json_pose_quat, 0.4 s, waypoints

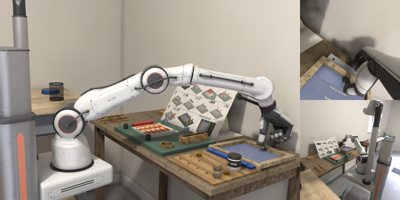R 738 -450 4, -8 0 -100, 99 -9 -8, 34, tips 22 28 162, 22 105 163, 9 62 105, -14 57 93, -30 55 84. Base. Camera -494 -1095 455, 64 74 -20, 76 -65 3
{"arm": {"position": [0.738, -0.450, 0.004], "rotation": [0.029, -0.739, -0.673, 0.031], "gripper": 0.034, "thumb": [0.022, 0.028, 0.162], "index": [0.022, 0.105, 0.163], "middle": [0.009, 0.062, 0.105], "ring": [-0.014, 0.057, 0.093], "little": [-0.030, 0.055, 0.084]}, "base": [0.000, 0.000, 0.000]}

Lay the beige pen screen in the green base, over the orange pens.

{"arm": {"position": [0.739, -0.451, -0.005], "rotation": [0.029, -0.739, -0.673, 0.030], "gripper": 0.027, "thumb": [0.024, 0.033, 0.154], "index": [0.024, 0.100, 0.156]}}
